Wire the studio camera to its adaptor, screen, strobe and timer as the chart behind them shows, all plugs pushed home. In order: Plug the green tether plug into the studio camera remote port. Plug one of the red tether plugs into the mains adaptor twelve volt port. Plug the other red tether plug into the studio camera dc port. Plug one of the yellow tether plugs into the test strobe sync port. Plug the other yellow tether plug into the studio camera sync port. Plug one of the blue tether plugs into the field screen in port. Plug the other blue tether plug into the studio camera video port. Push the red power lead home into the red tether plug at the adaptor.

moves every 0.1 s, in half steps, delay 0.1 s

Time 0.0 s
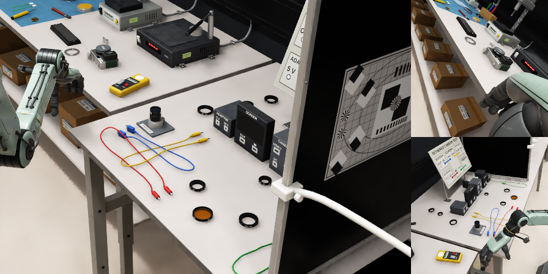C533 R393760690493599510519492598115t519487648i527625649m505626650r484626645e386727571

hold
Rm500498500
Ri497500500m500477498r500488501
Ri495500500m501448482r500451492
Ri493500499m502436455r502430465
Rm502454450r503441438
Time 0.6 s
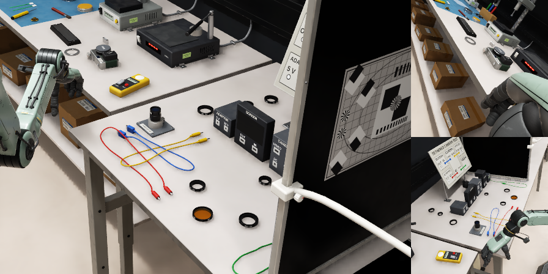C533 R393760690493599510519492598098t519487648i523624649m506585639r483591643e386727571

Rm502481465r504473445
hold
Rm500498492r500500491
Ri500501500m500499494
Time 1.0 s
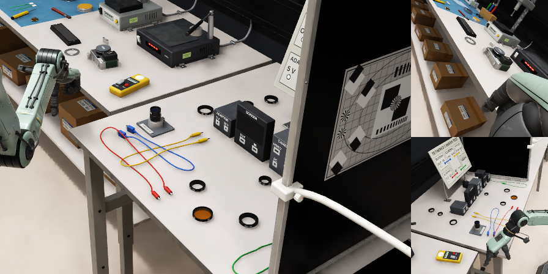C533 R393760690493599510519492598081t520487647i520621650m508553595r487548581e386727571

R500496500t500503501i500497500m500500496
R500488500t500507501i500494500
R507474494501504504500t500510501i500491500
R516460485502510508500t500511500i500490500
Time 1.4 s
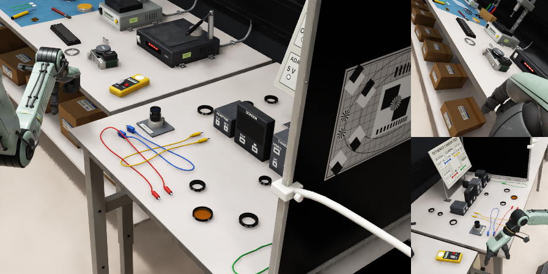C533 R393758690493599510520492598073t520492649i520615650m508553590r487548580e386727571

R530454468502516512500t500510500i500490500
R548454450503520518500t500510500i500490498
R562460435506524521500t500510500i500490492
R570470427507528523500t500510495i501490486
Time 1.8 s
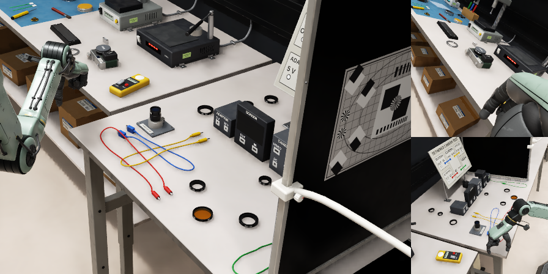C533 R401748682484598515534491594053t520505649i520602649m508553590r487548580e388729567

R574480421509530522500t501511488i502491483
R576486419508530520500t501510484i502491488
R574490419510528520500t501507487i501491495
R574492419512528517500t501507491i501490499
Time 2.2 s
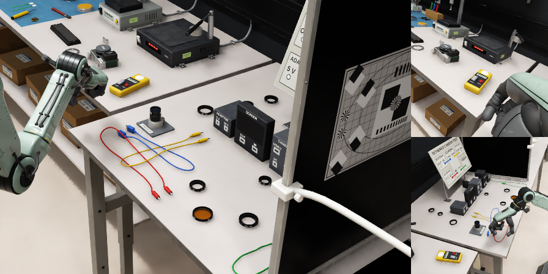C533 R417743665472592527555492583031t521520635i522588630m508553590r487548580e390733553

R574492419512530517500t501508495i501493500
R574494419511530515500t501510498i501495500
R574496419510530514500i500496500
R573496417512530513500t500503500i500497500
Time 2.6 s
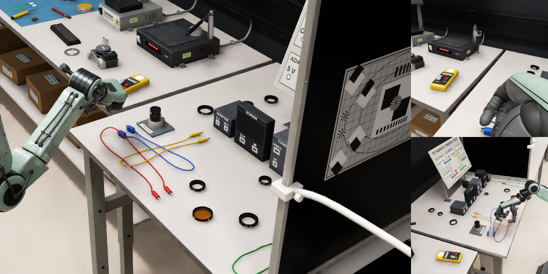C533 R433741648469585542573493568017t522530629i523579630m508553590r487548580e387735540

R571496418512530511500t500501500
R572496420511530509500t500502500
R572496420511530509500t500504500
R572498420511532507500t500501499i500498499m500500499
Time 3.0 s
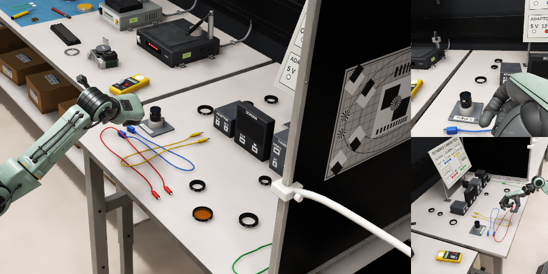C533 R449740631473578557587495549013t522533629i523577630m508553590r487548580e380735531

R572498420510532505500t500504498i501495498m500500497r500500497
R572496420509530503500t500499500i500499500m500499500r499500500
R569496418507530502500t500502500i500498500m500500499r500500499
R570498420507532502500t500500501i500503501m500500502r500500502
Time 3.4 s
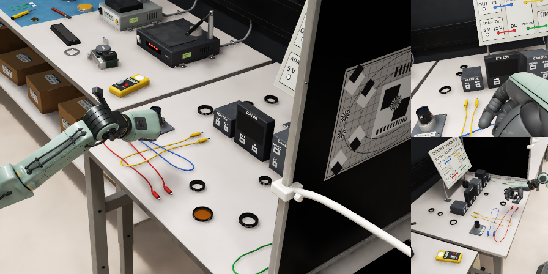C533 R465738614484572568596496528009t522535628i524575630m508552588r486548578e375735529

R572498420507532502500i500502501
R572498420505532503500
R571496422502532501500
R571496422502532501500
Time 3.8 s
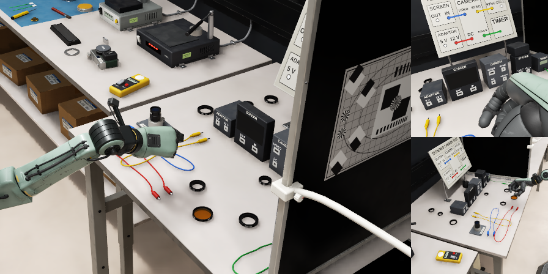C533 R481737596499568574600497505009t522536629i524577631m508552590r487548580e374735531

R572496422502532501500
R571496422500532500500
R571494422500532500500
R571494422500532500500
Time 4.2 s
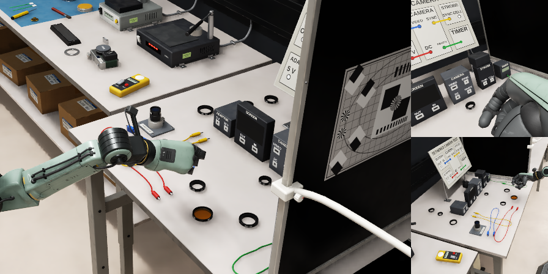C533 R500735577517566573598498478009t522536629i524577631m508552590r487548580e381735533

R572494422498532501500
R571494422496532501500
R571494424497534503500
R571494424497534503500
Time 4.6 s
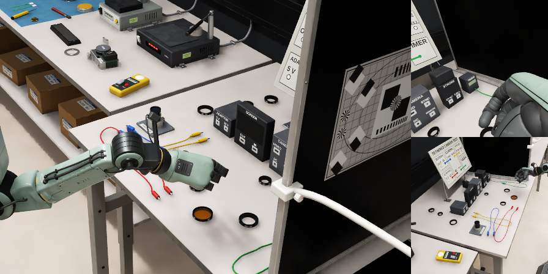C533 R514734562531567568591499459009t522536629i524577631m508552590r487548580e387735533

R571492424494532502500
R570492427494530502500
R562492435497528503500
R554494444497524503500
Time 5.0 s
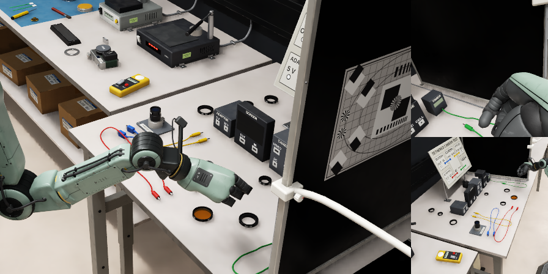C533 R530732546544569558580500439009t522536629i524577631m508552590r487548580e400733532

R540496459497518503500
R524496476496512501500
R511498488
hold
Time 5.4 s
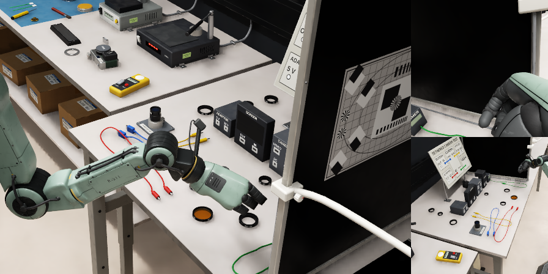C533 R538731538549571551572500431009t522536629i524577631m508552590r487548580e408732531

R500500500500502500500
hold
R500500500
R499500496
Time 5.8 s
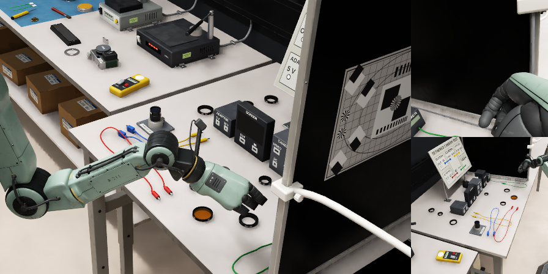C533 R538731538549571551572500430009t522536629i524577631m508552590r487548580e408732531

R498500492 B501500502
R497500490 B503500505
R498500486500502500500 B504500508
R497500482 B505500509
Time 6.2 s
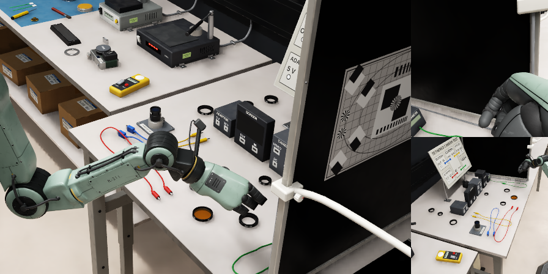C533 R537731538549571551572500431009t522536629i524577631m508552590r487548580e408732532

R496500474500502500500 B506500511
R494500466500504500500 B508500513
R494500458500506500500 B509500515
R494500454500506500500 B510500517
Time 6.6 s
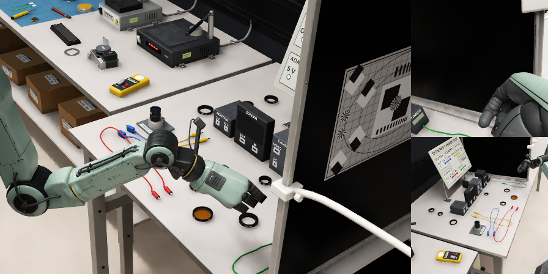C533 R537731540548571552573500432009t522536629i524577631m508552590r487548580e408732534

R493500450498506501500 B510500519
R493500443498506501500 B511500520
R494500437500508500500 B512500520
R492500433500508500500 B512500521
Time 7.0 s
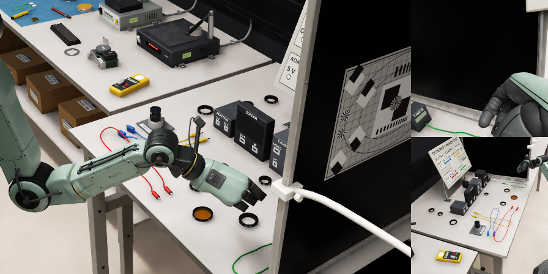C533 R537731541548571552574500432009t522536629i524577631m508552590r487548580e408732538

R494500431500508500500 B513500523
R493500427500510500500 B513500523
R493500427500510500500 B513500523
R492500425500510500500 B514500524
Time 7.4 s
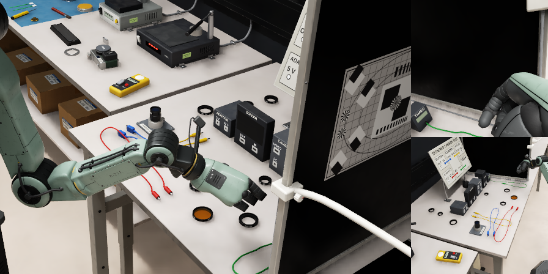C533 R537732542548570553574500433009t522536629i524577631m508552590r487548580e409732543

R493500423498510501500 B514500524
R494500425498510501500 B513500523
R494500425500510500500 B512500522
R492500425500510500500 B512500522
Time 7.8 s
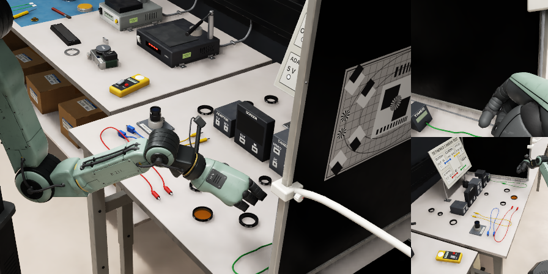C533 R538732542548571552574500433009t522536629i524577631m508552590r487548580e410732547

R493498429500510500500 B512500521
R494500433498508501500 B511500519
R495500437498508501500 B510500518
R496500439500508500500 B510500516
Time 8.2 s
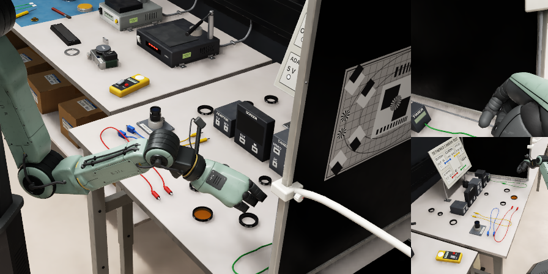C533 R538732540547571552574500432009t522536629i524577631m508552590r487548580e411731550

R495498443500508500500 B509500514
R495498449500508500500 B507500513
R496500457500506500500 B506500511
R495502464500506500500 B505500508
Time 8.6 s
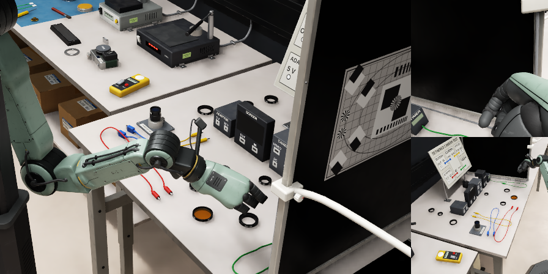C533 R538731539548571552573501432009t522536629i524577631m508552590r487548580e412731553

R496500468498506501500 B504500506
R497500476 B503500504
R499500484500502500500
R498500488
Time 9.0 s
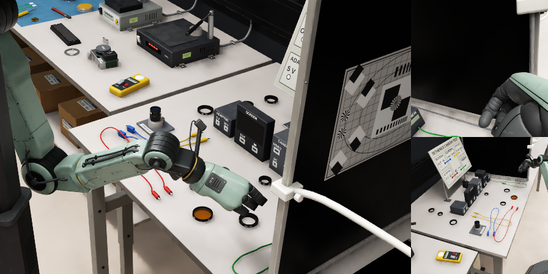C533 R538732537549571551572500431009t522536629i524577631m508552590r487548580e413731554

R499498490499502498500
R500498492
R499500498500502500500
hold
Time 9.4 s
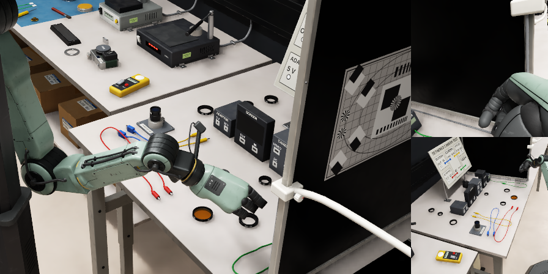C533 R538731534550571550571500430009t522536629i524577631m508552590r487548580e412731553

hold
hold
R506508505500502500500
R512520513
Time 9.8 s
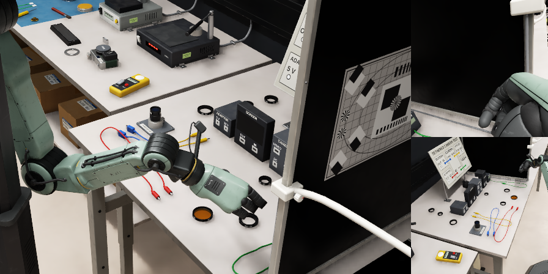C533 R538732535550571550571500429009t522536629i524577631m508552590r487548580e412731553

R525534526498504501500
R538548535499508502500
R546558542499510502500
R547564546497512503500
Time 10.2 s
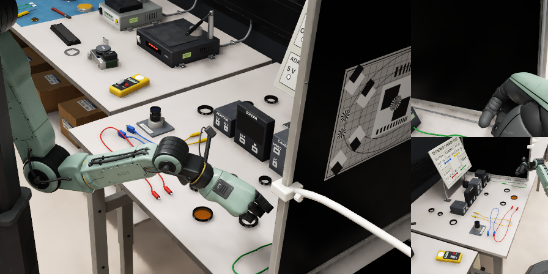C533 R546742542551572547567501426009t522536629i524577631m508552590r487548580e414730556

R546570542495512504500
R542572535495510504500
R535566527495510504500
R529554520495510504500
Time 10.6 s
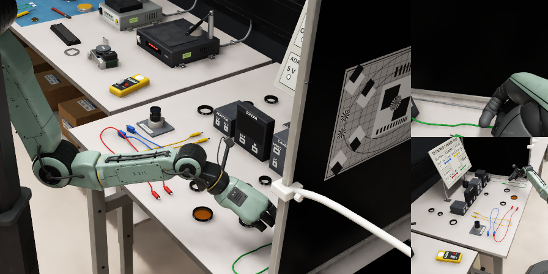C533 R554756549552575541562500421009t522536629i524577631m508552590r487548580e418729559

R521536513497506503500
R512522507499504502500
R507508502
hold
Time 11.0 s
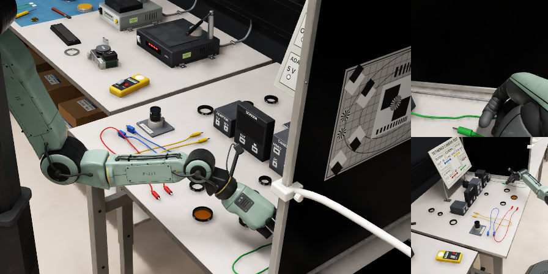C533 R558763552552577537558500419009t522536629i524577631m508552590r487548580e422728560

hold
R510506499497502505500
R525514499494502508500
R541520498491504513500
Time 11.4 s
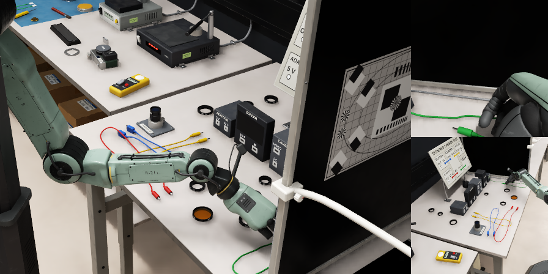C533 R560764551551578536558500418009t522536629i524577631m508552590r487548580e424727561

R551528497489506518500
R545528497490506516500
R527526498493504511500
R510520499495502506500
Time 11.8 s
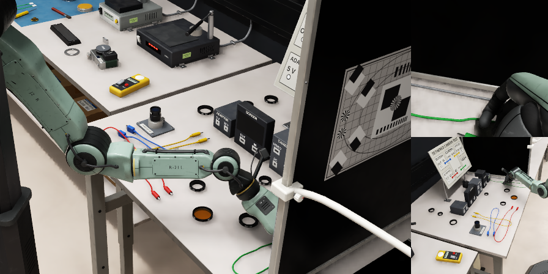C533 R569771551543586529555501416009t522536629i524577631m508552590r487548580e438720561

R502512499
hold
hold
hold
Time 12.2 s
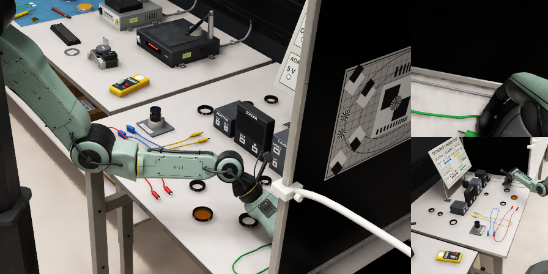C533 R570773550542587527554500416009t522536629i524577631m508552590r487548580e441718562

hold
R500502500
R500504500
R500506500
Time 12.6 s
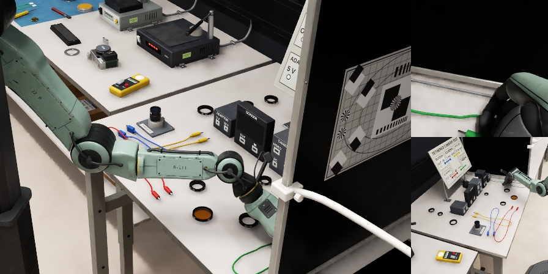C533 R570774551542587527554500416009t522536629i524577631m508552590r487548580e441718562

R500508500
R500508500
R500508500
R500508500
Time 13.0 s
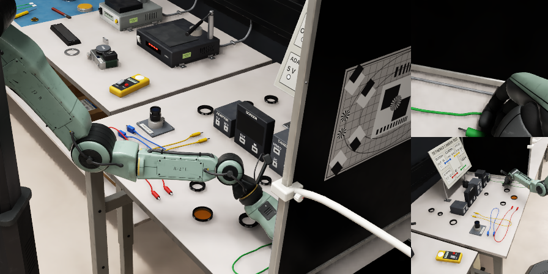C533 R570776551542587527554500416009t522536629i524577631m508552590r487548580e441718562

R500508500
R500510500
R500512500
R502502499
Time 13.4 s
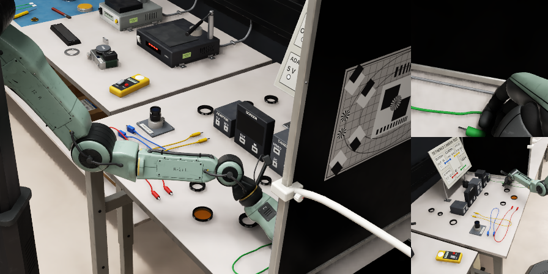C533 R570776550542586527554500416009t523536628i524577630m508552590r487548580e441718562

R500502500t499500501i499500500
hold
R498502501
hold
